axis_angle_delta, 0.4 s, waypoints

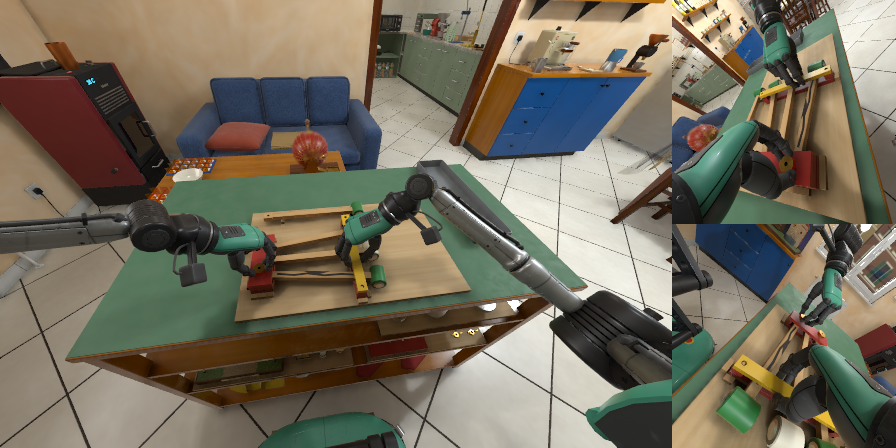R 454 -114 54, 0 5 -100, -1 100 5, 18, tips 15 32 123, 23 64 125, 7 64 125, -10 43 56, -22 42 51. L 450 109 68, 2 -4 -100, -51 86 -4, 18, tips 15 -30 124, 24 -62 125, 6 -65 125, -10 -41 57, -21 -41 52. Base. Head -8 37. Camera 145 -12 489, 70 -11 -70, -14 -99 2

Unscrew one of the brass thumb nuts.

right position: -0.1 0.0 -0.2; rotation: -0.14 0.89 0.43 0.1; gripper: 0.3; thumb: 0.2 1.1 -0.3; index: 0.0 -0.6 -0.1; middle: 0.0 -0.6 -0.2; ring: 0.0 0.0 0.0; little: 0.0 0.0 0.0
left position: -0.1 -0.1 -0.1; rotation: 0.00 0.02 1.00 28.9; gripper: 0.4; thumb: 0.2 -1.4 -0.4; index: -0.2 0.7 -0.3; middle: 0.0 0.8 -0.3; ring: -0.1 -0.1 -0.1; little: 0.0 -0.1 -0.1
base: 0.0 0.0 0.0
